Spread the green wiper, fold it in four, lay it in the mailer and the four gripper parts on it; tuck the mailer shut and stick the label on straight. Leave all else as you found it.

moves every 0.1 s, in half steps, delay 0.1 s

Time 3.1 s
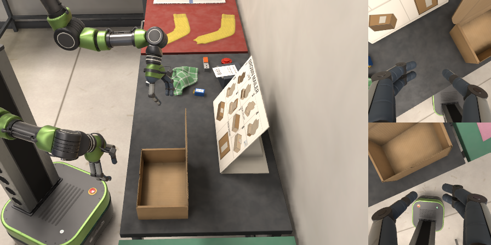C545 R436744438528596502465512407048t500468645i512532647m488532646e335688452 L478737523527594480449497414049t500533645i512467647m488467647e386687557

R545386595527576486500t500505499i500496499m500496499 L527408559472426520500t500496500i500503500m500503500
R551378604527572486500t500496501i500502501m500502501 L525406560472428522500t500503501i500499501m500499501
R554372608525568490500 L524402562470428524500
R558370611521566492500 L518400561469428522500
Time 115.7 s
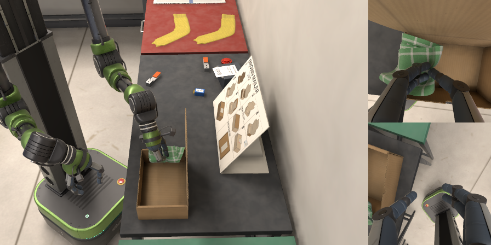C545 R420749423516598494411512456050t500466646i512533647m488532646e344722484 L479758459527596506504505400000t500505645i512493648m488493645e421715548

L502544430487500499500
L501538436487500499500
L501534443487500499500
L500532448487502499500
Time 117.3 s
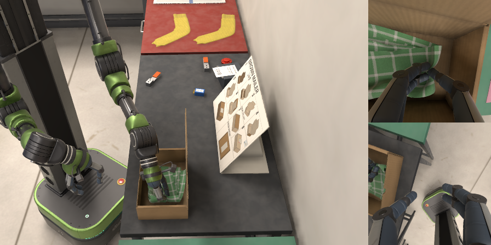C545 R420749423516598494411512456050t500466646i512533647m488532646e344722484 L480776430526596487504486401000t500505645i512493648m488493645e427706530

L492510503486484529500
L491508504489482522500
L492506506493480517500
L492504506494480516500
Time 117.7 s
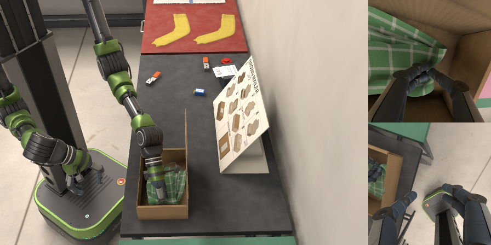C545 R420749423516598494411512456050t500466646i512533647m488532646e344722484 L479779430512598481516480403000t500505645i512493648m488493645e429706531

L492502503495480513500
L492502503495480513500
L492502503495480513500
hold
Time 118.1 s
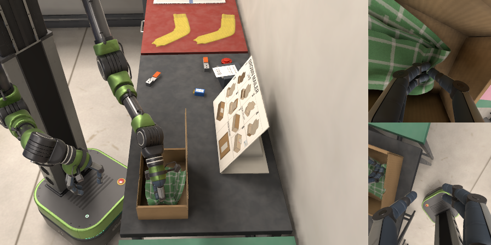C545 R420749423516598494411512456050t500466646i512533647m488532646e344722484 L478779431506598480527479406000t500505645i512493648m488493645e429706532

hold
hold
hold
hold
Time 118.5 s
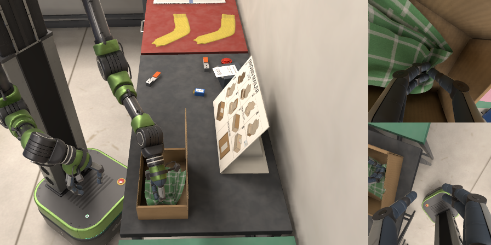C545 R420749423516598494411512456050t500466646i512533647m488532646e344722484 L477780431503598478535479409000t500505645i512493648m488493645e429706532

L503480518507510493500
L507460534515520482500
L511444546520528476500
L510438552522530472500
L509436557522528475500
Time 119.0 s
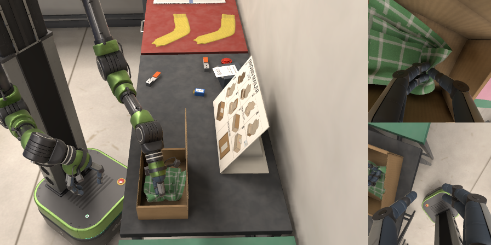C545 R420749423516599494411512456050t500466646i512533647m488532646e344722484 L478775435509598484525482405000t500505645i512493648m488493645e427708535

L508434560521522478500
L506432567520516483500
L506430571517512486500
L506430574515510487500
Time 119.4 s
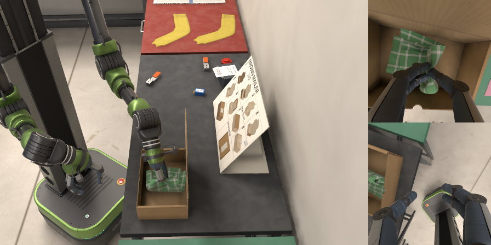C545 R420749423516598494411512456050t500466646i512533647m488532646e344722484 L480766443519598492511490401000t500505645i512493648m488493645e424712541

L505434573515508490500
L503442567514506492500
L501452560514502495500
L502462555513500498500
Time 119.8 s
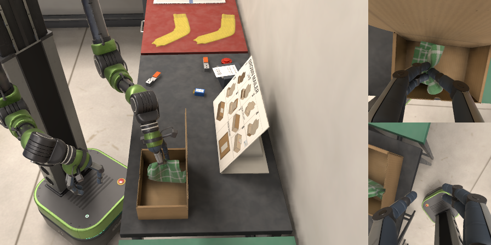C545 R420749423516598494411512456050t500466646i512533647m488532646e344722484 L481754456526596500504499400000t500505645i512493648m488493645e422715547

L500468549512500499500
L500476539510500500500
L501484529
L500492517
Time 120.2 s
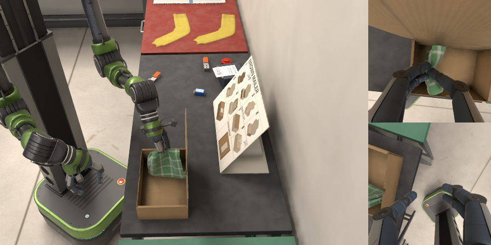C545 R420749423516598494411512456050t500466646i512533647m488532646e344722484 L481748464527596506504505400000t500505645i512493648m488493645e421716550

L500498510503500500500
hold
L500504500
L501518487
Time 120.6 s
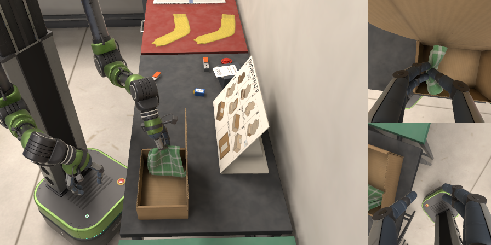C545 R420749423516598494411512456050t500466646i512533647m488532646e344722484 L481748466527596508504507400000t500505645i512493648m488493645e421716550

L499534474
L500546461497500500500
L499552454493500500500
L501556446487500499500
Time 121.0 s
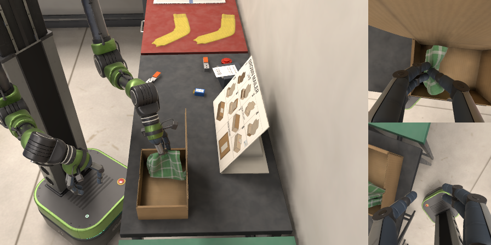C545 R420749423516598494411512456050t500466646i512533647m488532646e344722484 L481751463527596508504507400000t500505645i512493648m488493645e422715548

L499560440483500500500
L498562435480500499500
L499562432477500499500
L500564431477500499500
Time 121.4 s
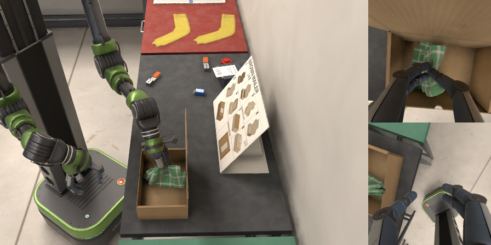C545 R420749423516598494411512456050t500466646i512533647m488532646e344722484 L481762453527596501504500400000t500505645i512493648m488493645e423714545

L500564434477500499500
L500560434479500498500
L499554440479500498500
L499546447482500498500
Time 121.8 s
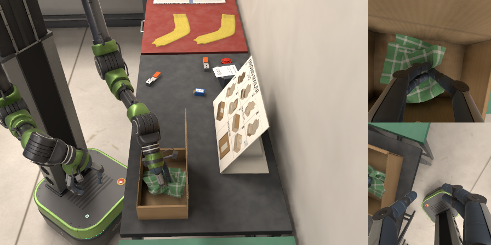C545 R420749423516598494411512456050t500466646i512533647m488532646e344722484 L482773441527596490504488401000t500505645i512493648m488493645e425711540

L498538460487500499500
L499522474492500499500
hold
hold
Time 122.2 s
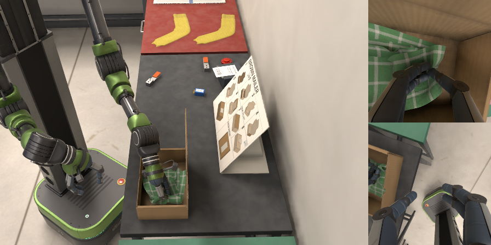C545 R420749423516598494411512456050t500466646i512533647m488532646e344722484 L482780433528594482504481402000t500505645i512493648m488493645e427708534

L498502501
hold
hold
hold
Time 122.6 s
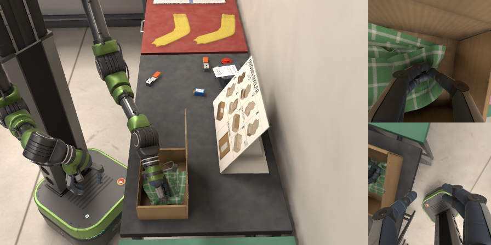C545 R420749423516598494411512456050t500466646i512533647m488532646e344722484 L482780432528594482504480402000t500505645i512493648m488493645e427708534

L501472522498500497500
L501444543500500493500
L505422563500498490500
L505412570499498488500
L507414573498498490500
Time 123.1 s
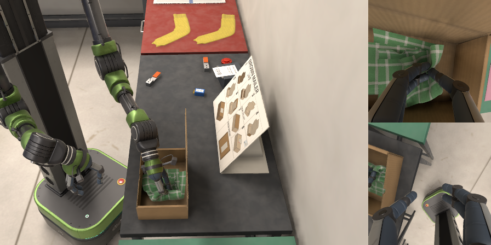C545 R420749423516599494411512456050t500466646i512533647m488532646e344722484 L482773437531593481503479402000t500505645i512493648m488493645e424712540

L510414574498498490500
L511418575498498490500
L510420574498496490500
L510426569496498491500
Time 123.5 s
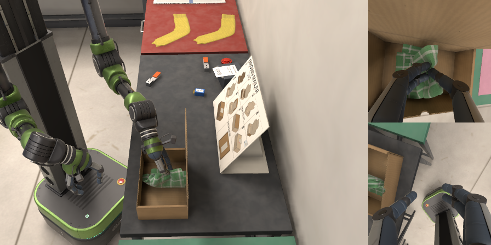C545 R420749423516598494411512456050t500466646i512533647m488532646e344722484 L483759449537591480503477403000t500505645i512493648m488493645e419717552

L508432563
L506442557
L506450550
L503468532
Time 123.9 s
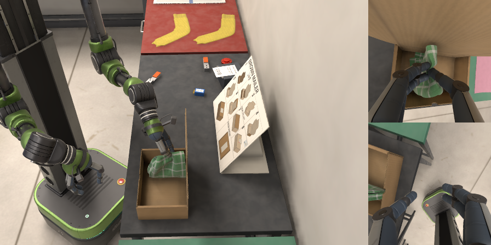C545 R420749423516598494411512456050t500466646i512533647m488532646e344722484 L485748459541589478503475403000t500505645i512493648m488493645e416719560

L503482518
hold
hold
hold
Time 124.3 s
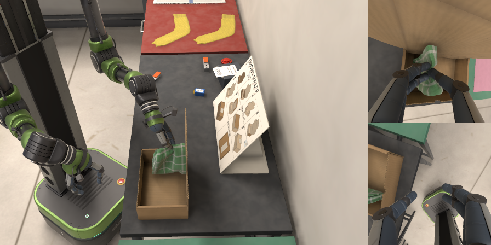C545 R420749423516598494411512456050t500466646i512533647m488532646e344722484 L486744463541589479503475403000t500505645i512493648m488493645e415720561

hold
hold
hold
L498498501499498498500
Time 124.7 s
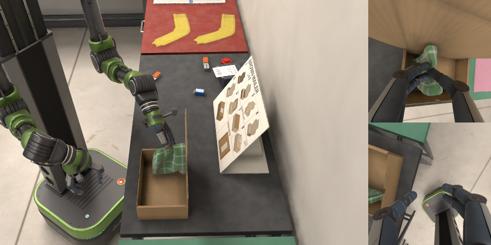C545 R420749423516598494411512456050t500466646i512533647m488532646e344722484 L486744463541589479503475403000t500505645i512493648m488493645e415720561

hold
hold
L498498504500500500500
hold
